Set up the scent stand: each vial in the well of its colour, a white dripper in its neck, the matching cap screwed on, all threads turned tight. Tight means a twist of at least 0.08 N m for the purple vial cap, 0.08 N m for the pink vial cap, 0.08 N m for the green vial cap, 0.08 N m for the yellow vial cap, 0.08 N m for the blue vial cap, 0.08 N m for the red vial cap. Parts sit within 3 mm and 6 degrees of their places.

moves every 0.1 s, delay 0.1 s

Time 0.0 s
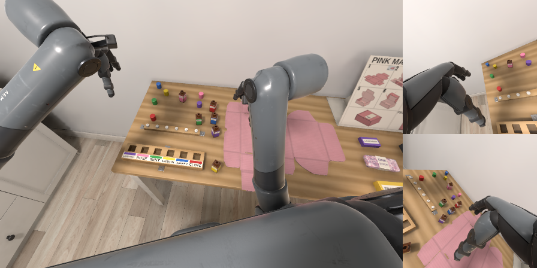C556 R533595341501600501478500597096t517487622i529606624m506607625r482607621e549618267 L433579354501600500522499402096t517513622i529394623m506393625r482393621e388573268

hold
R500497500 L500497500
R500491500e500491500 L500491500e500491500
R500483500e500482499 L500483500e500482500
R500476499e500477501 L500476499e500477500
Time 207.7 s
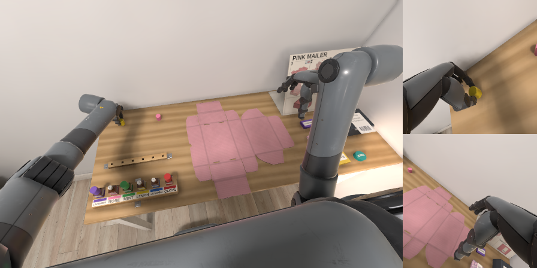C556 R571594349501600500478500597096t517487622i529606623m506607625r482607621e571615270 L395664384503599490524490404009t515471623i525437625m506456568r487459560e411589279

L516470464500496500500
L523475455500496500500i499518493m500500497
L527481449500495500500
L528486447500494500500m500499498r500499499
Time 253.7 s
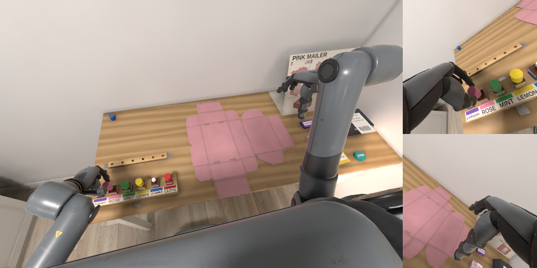C556 R571594349501600500478500597096t517487622i529606623m506607625r482607621e572615271 L413649297505600494532493405009t516471623i525436625m506455563r487458557e408597186

L500505500
L500506500
L500505500
L500503500
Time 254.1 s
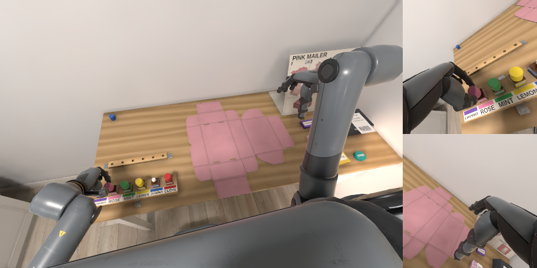C556 R571594350501600500478500597096t517487622i529606623m506607625r482607621e572615271 L413651297505600494532493406010t517471623i525436625m506455563r486457557e409597187

hold
hold
L501501500500514500500t504483495i498518493
L501501501500530500500
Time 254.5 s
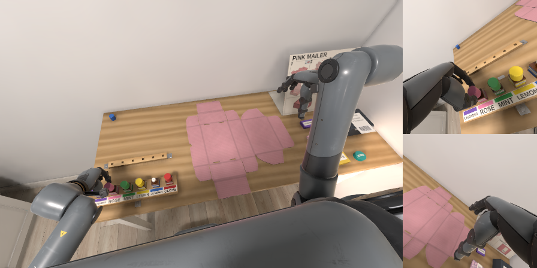C556 R571594350501600500478500597096t517487622i529606623m506607625r482607621e571615271 L413652297505600494530493405010t517471623i525436625m506455563r486457557e409597187

L500501502500540500500
L500501502500545499500
L501501501500546499500
L501500501499545499500
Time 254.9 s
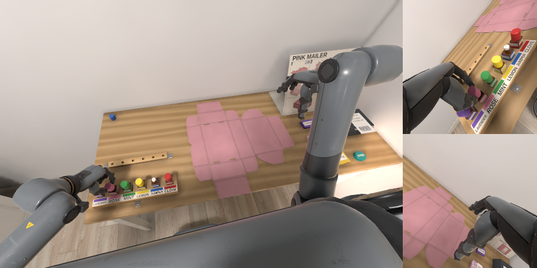C556 R571594350501600500478500597096t517487622i529606623m506607625r482607621e572615271 L413652298501600493470494405010t518472623i525436624m506455563r486457557e390581192

L501500501499546500500e470461544
L500501501500548500500
L501500500500551499500
L502500499499553499500
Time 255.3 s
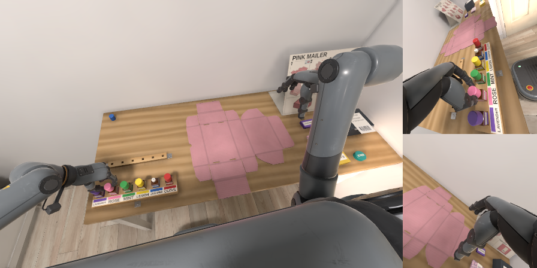C556 R571594349501600500478500597096t517487622i529606623m506607625r482607621e571615271 L413652298496600494417493445010t518472623i525436624m506455563r486457557e376565210

L502500499499555499500
L502500500499557499500
L503501499500557500500
L503501499500557500500
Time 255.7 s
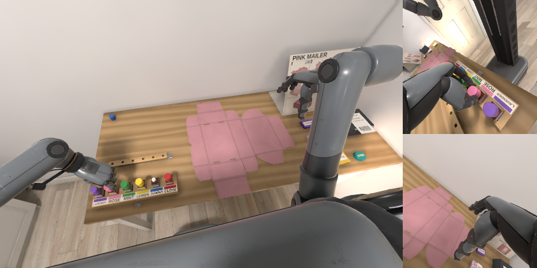C556 R571594350501600500478500597096t517487622i529606623m506607625r482607621e572615271 L415652298494600499403495523010t518472623i525436624m506455563r486457557e376572225

L501500498499557500500
L501500498499557501500t502482495
L501500498500556501500
L501500498500556500500e502494525
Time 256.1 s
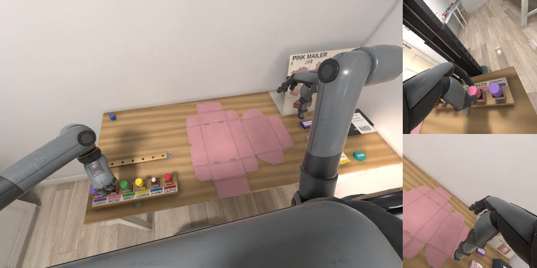C556 R571594349501600500478500597096t517487622i529606623m506607625r482607621e572615271 L415652297496600504453494588010t517472623i525436624m506455563r486457557e379577239

L500500498500556500500e498482526
L499500498500555501500e497477523
L499500498500547501500e497479516
L499500498500536500500t503487496i499514495e497480512
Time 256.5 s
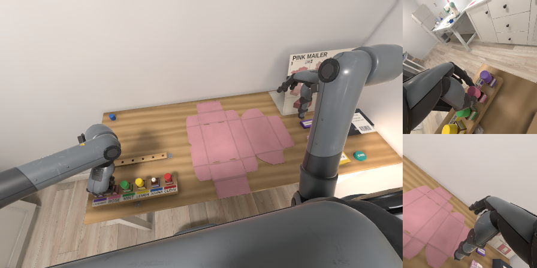C556 R571594350501600500478500597096t517487622i529606623m506607625r482607621e572615271 L415652296500600506532494595010t516472623i525436624m506455563r486457557e378571250

L499500499500521500500t501495499i500505499
L500500500500505500500t500501500i500499500
L501497501500486499500t500501500
L501493501500471499500t500502500i500498500
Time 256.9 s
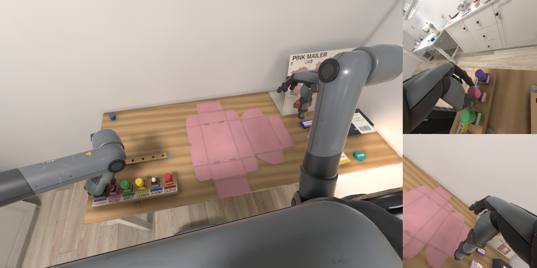C556 R571594350501600500478500597096t517487622i529606623m506607625r482607621e572615271 L415652296501600506552494585012t516473623i525435625m506455563r486457557e378566253

L501492502500458500500t500502500i500498500
L500493502500448500500t500503500i500497500
L500496502500444499500m500501503r500501502e494492488
L500498502500444499500m500501505r500501505
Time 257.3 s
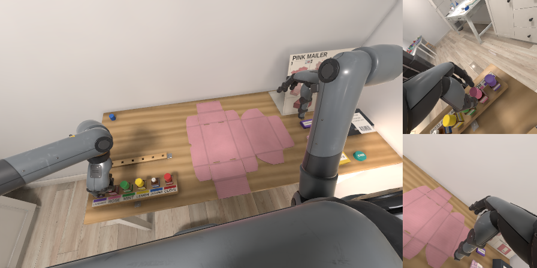C556 R571594349501600500478500597096t517487622i529606623m506607625r482607621e571615271 L415649297497600506489494599016t516475623i525432625m506455563r486457557e377565250

L499499502500445500500i500499500m500500506r500502506
L499500502500444500500t501501500i500499500m500500506r500502506
L498500501501444500500m500500506r500501505
L498500501501444500500m500501505
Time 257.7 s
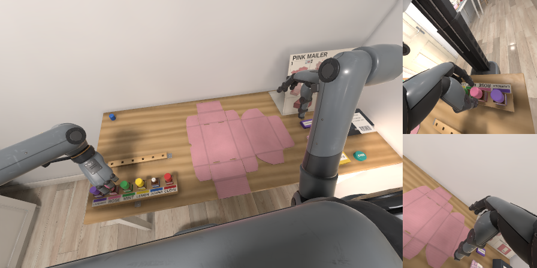C556 R571594349501600500478500597096t517487622i529606623m506607625r482607621e572615271 L415649298493600502420494559017t516477623i526431625m506456570r487460563e374561242

L498500501501444500500r500500502e494474470
L498500500501445500500
L497500499501448500500m500500501r500500501
L497500499501452500500
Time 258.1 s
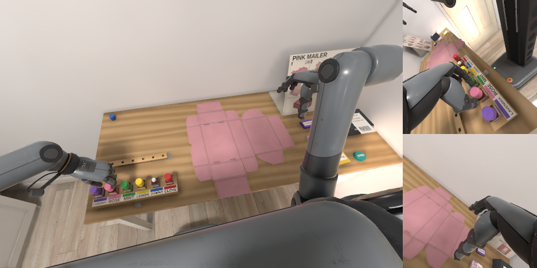C556 R571594350501600500478500597096t517487622i529606623m506607625r482607621e572615271 L414649298493600496402492481017t517477623i526430625m506457574r487460566e372552230

L498500499501458500500
L499500499501465500500
L500500499501470500500
L502500499501471500500e502505481
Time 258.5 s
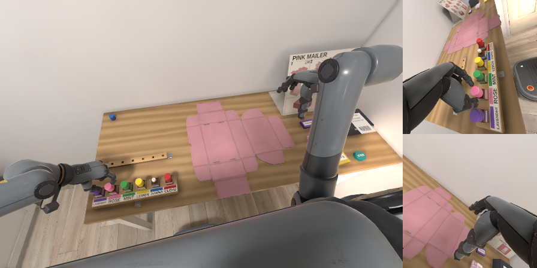C556 R571594350501600500478500597096t517487622i529606623m506607625r482607621e571615271 L412649298496600492430491430017t517477623i526430625m506456575r487460567e372543222

L503500498501471500500e503515476
L501500497500471500500
L499500498500470500500e506526473
L500501499500467500500
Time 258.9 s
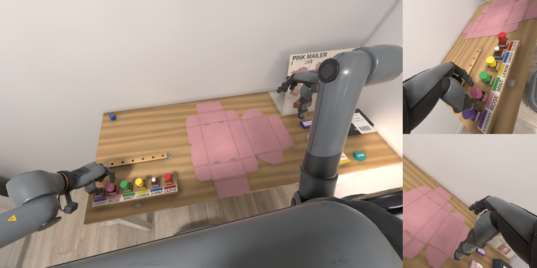C556 R571594350501600500478500597096t517487622i529606623m506607625r482607621e572615271 L413649297499600490466491407017t517477623i526430625m506456575r487460567e373547213

L500501499500458501500
L499499499500449501500
L499499498500445501500e529565480
L501500498500445501500
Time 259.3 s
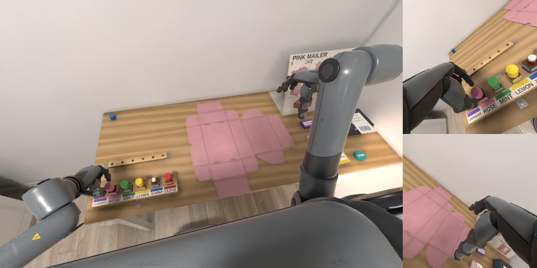C556 R571594350501600500478500597096t517487622i529606623m506607625r482607621e572615271 L412649296505599491531490405017t517477623i526430625m506456575r487460567e380567200

L503503499500444501500e536565508
L503507499499444500500
L504508500499445500500
L505507500499447500500t500497500i500503500e544550530
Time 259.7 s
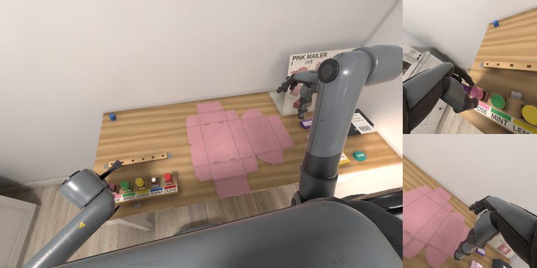C556 R571594350501600500478500597096t517487622i529606623m506607625r482607621e572615271 L412651296510599497591490459017t517477623i526430625m506456575r487460567e395594201

L505504500499455500500t500496500i500504500e538537530
L505502501499466500500t500496500i500504500e531525524
L504500501499482500500t500501500i500504500e517513515
L502500501499494500500i500504500
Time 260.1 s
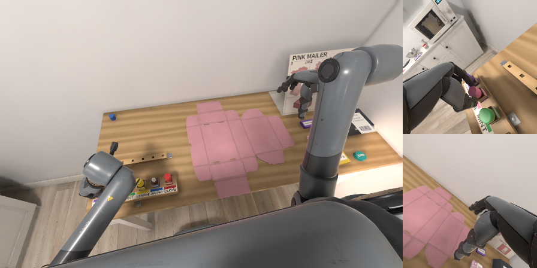C556 R571594349501600500478500597096t517487622i529606623m506607625r482607621e571615271 L414652296510599502598490518013t517474623i525434625m506456575r487460567e411610211

Lt500497499i500503499
Lt501489498i499509497m500500498r500500498
Lt502481495i499515494m500500497r500500497
Lt502481495i499517494
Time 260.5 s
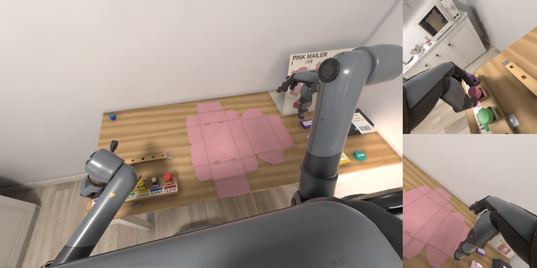C556 R571594350501600500478500597096t517487622i529606623m506607625r482607621e572615271 L414652296510599502597490520011t516473623i525436624m506456574r487460566e413611213

Li498518493m500500497r500500497
Lm500500497r500500497
L500499500500509500500m500500497
L500500500500523500500m500500497r500500497
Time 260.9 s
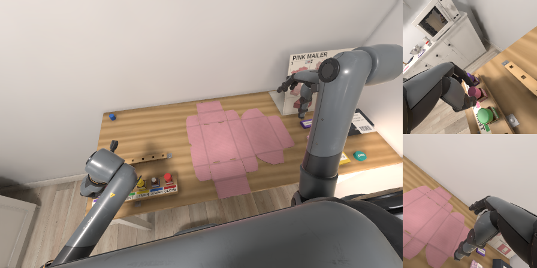C556 R571594350501600500478500597096t517487622i529606623m506607625r482607621e572615271 L414652296510599502598490519009t515472623i525437624m506456570r487460562e413611213

L499500500500536500500
L498500500500547500500m500500497r500500497e459461475
L498500501500554500500
L499500501500557499500t505483496m500500497r500499498
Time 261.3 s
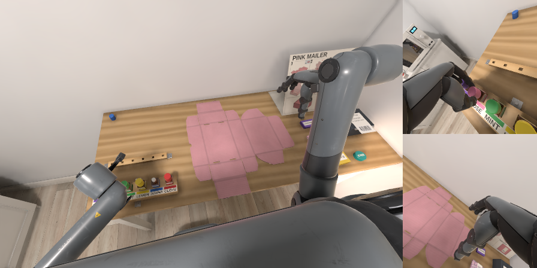C556 R571594350501600500478500597096t517487622i529606623m506607625r482607621e571615271 L413652296509600496592490462009t515472623i525437624m506456567r487460559e401602205

L499500502500556499500e459440487
L500500502500557499500
L500500502500554499500t504483495m500499498r500499499
L501500502500550499500
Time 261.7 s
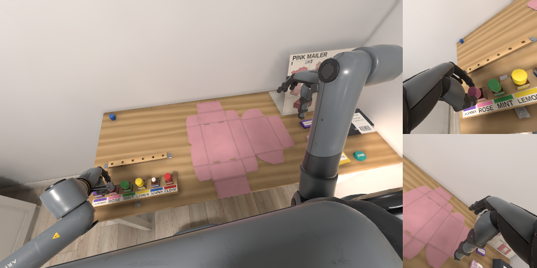C556 R571594350501600500478500597096t517487622i529606623m506607625r482607621e572615271 L413652297503599490534490406009t516472623i525437624m506456565r487459557e383577200

L501501501500545499500
L500501501500539499500
L500501501499536499500
L499500501499536500500
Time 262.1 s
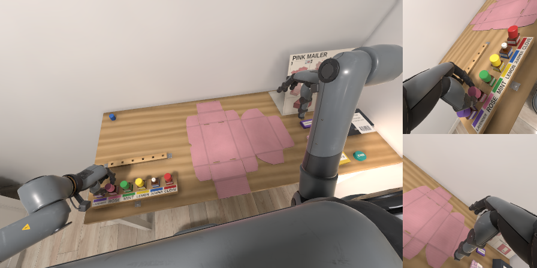C556 R571594350501600500478500597096t517487622i529606623m506607625r482607621e572615271 L413652297497599490470490405010t516472623i525437624m506455563r487458557e374556209

L499500501500534500500
L499500501500531500500
L500500500500530500500
L501500499499530500500
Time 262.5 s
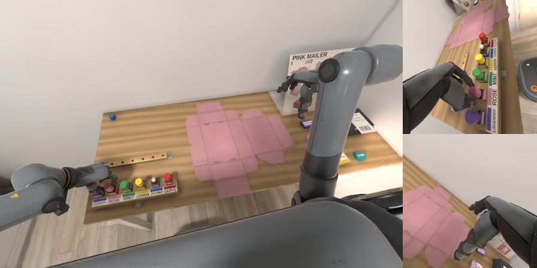C556 R571594349501600500478500597096t517487622i529606623m506607625r482607621e571615271 L413652298493599493429490430010t516472623i525437624m506455563r487458557e372546220

L502500499499533500500i499517494r500499500
L502500500499536500500
L502501500499543500500
L502501500499551500500
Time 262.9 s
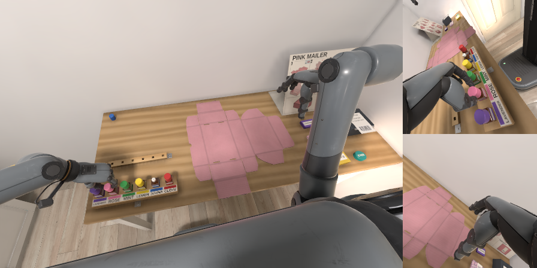C556 R571594350501600500478500597096t517487622i529606623m506607625r482607621e571615271 L414652298490600497404490473010t516472623i525437624m506455563r486457557e371548227

L502500499499556500500
L502500498499558500500
L501501498499557501500
L501501498499557501500e508516530
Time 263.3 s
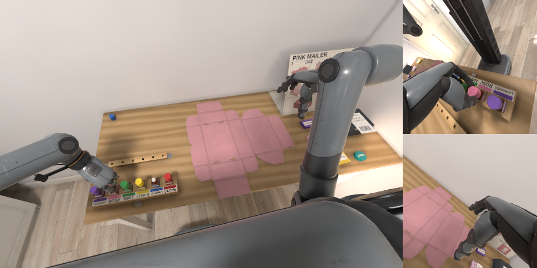C556 R571594349501600500478500597096t517487622i529606623m506607625r482607621e572615271 L415652297493600505415491552010t516472623i525437624m506455563r486457557e373558237

L501500498499557501500
L500500498499557501500
L500500498500557501500
L499500498500558501500
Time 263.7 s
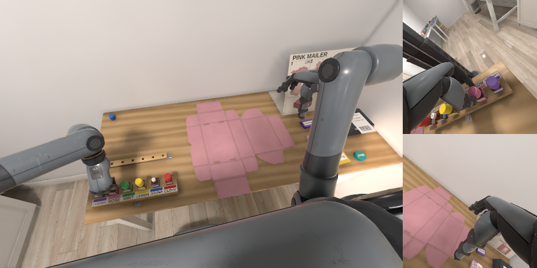C556 R571594349501600500478500597096t517487622i529606623m506607625r482607621e572615271 L415652296499600509483491598010t516472623i525437624m506455563r486457557e376563248

L499500499500552501500
L499500499500542501500
L500500500500528501500t502492498i499508497
L500500500500512500500t500501500i500499500
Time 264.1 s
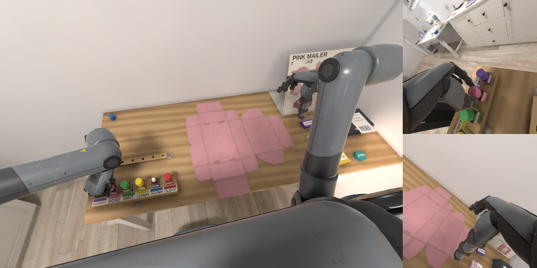C556 R571594350501600500478500597096t517487622i529606623m506607625r482607621e572615271 L415652296505600507550491586010t516472623i525437624m506455563r486457557e377565252

L500498500500494500500
L501494500500478500500t500502500i500499500e499496500
L501492502500463500500t500502500i500499500e498494499
L501493502500453500500t500503500i500498500
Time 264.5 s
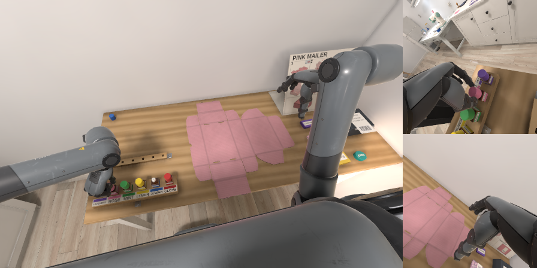C556 R571594350501600500478500597096t517487622i529606623m506607625r482607621e572615271 L415651296504600508536491593013t516474623i525434624m506455563r486457557e377564252

L501495502500448500500
L500497502500447500500
L499499502500446500500
L500500502500447500500i500499500m500501505r500502504
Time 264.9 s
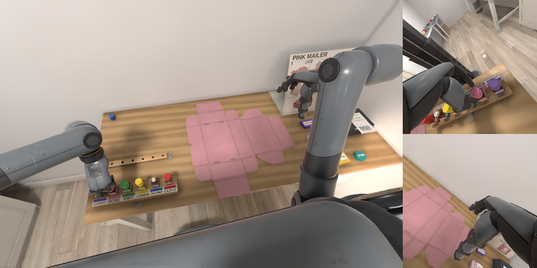C556 R571594349501600500478500597096t517487622i529606623m506607625r482607621e572615271 L415649297496600508461491592016t516477623i525433625m506455563r486457557e375562248

L499500502501446500500t501501500i500498500m500500506r500501505
L498500502501446500500m500499507r500501505e493481474
L498500501501447500500m500500506r500501505
L498500500501447500500i500499500m500500505r500501505
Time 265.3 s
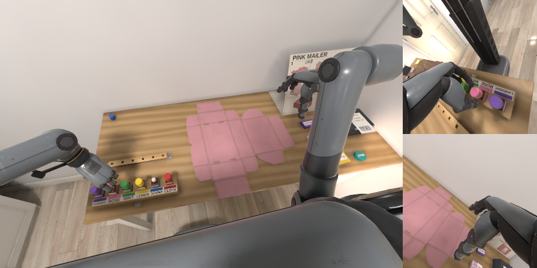C556 R571594350501600500478500597096t517487622i529606623m506607625r482607621e572615271 L415649298490600502407490536018t517477623i526431625m506455570r487458562e372557238

L498500500501447500500m500501504r500501504
L498500500501448500500
L498500500501453500500
L498500499501460500500m500500501
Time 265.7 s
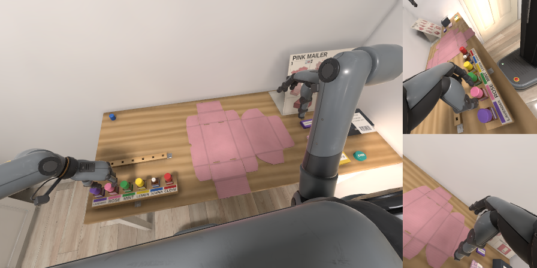C556 R571594350501600500478500597096t517487622i529606623m506607625r482607621e572615271 L413649298490599494409489460018t517477623i526430625m506456574r487460566e371547227

L499500499501466500500
L500501499501468500500e502504481
L501500498501468500500
L501500497501468500500
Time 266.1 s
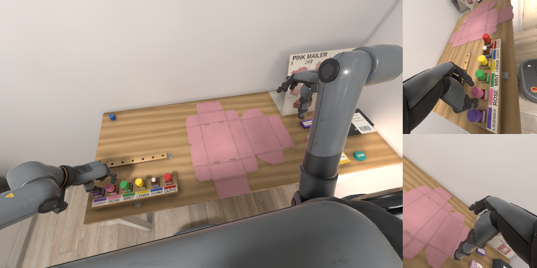C556 R571594349501600500478500597096t517487622i529606623m506607625r482607621e571615271 L413649297494599490442488420018t517477623i526430625m506456575r487460566e372544220

L501500498501466500500e505524475
L500501499501458500500
L498500499501450501500
L498499498501446501500
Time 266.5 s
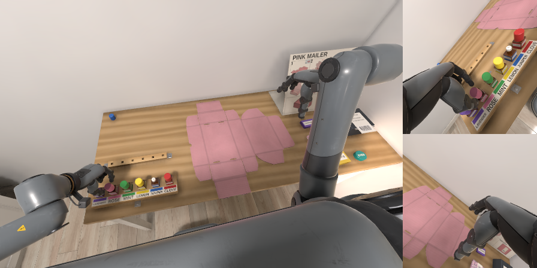C556 R571594349501600500478500597096t517487622i529606623m506607625r482607621e572615271 L413649297500599489494489401018t517477623i526430625m506456575r487460566e374554209

L499500497501445501500
L501503498500446501500e529564495
L503506498500447500500
L504508499500447500500
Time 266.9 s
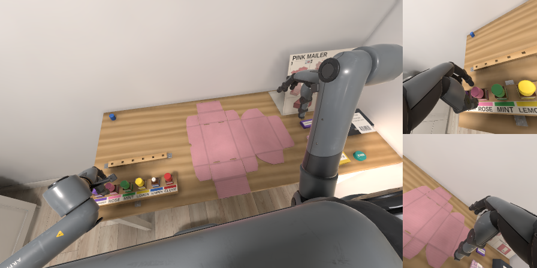C556 R571594350501600500478500597096t517487622i529606623m506607625r482607621e572615271 L412650296507599492568489427018t517477623i526430625m506456575r487460566e385580201

L504508499499448501500t500498500i500501500e540556521
L505505499499456501500t500496500i500504500e535542524
L504501500499466500500e528530520
L503500501499480500500t500496500i500504500
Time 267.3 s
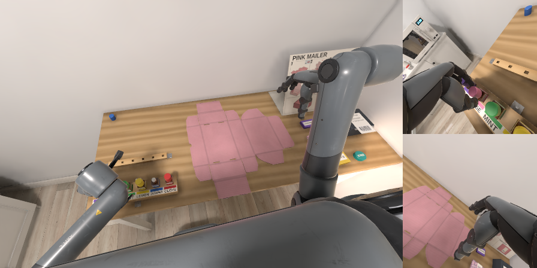C556 R571594350501600500478500597096t517487622i529606623m506607625r482607621e571615271 L413653295510599499599490489015t517475623i525432625m506456575r487460566e400602207

Li500504500
L501500500500500500500t500500501i500499500
Lt501495499i500506499m500500499
Lt501487497i499512496m500500497r500500497
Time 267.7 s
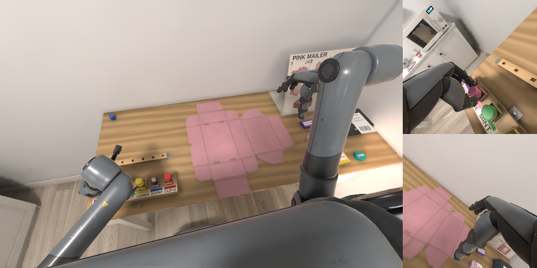C556 R571594350501600500478500597096t517487622i529606623m506607625r482607621e572615271 L414652295510599500599490501013t517474624i525434625m506456575r487460566e405606210

Lt502482494i499518493
Li499517494m500500497
L500500501500502500500t503482495i499518494m500500497r500500497
L500500501500513500500t503484496i499515495m500500497
